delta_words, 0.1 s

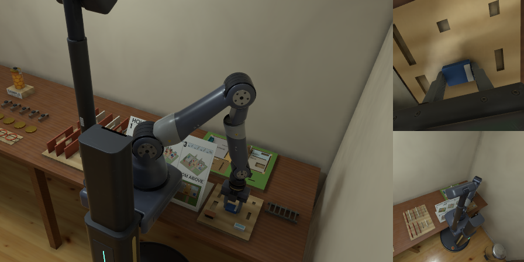R 235 1048 947, 0 100 0, 91 0 -41, 49. Base. Camera 1062, 5 57 82, 100 -8 0

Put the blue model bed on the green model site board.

R up 4 tipaway 0 close 10 B500500500
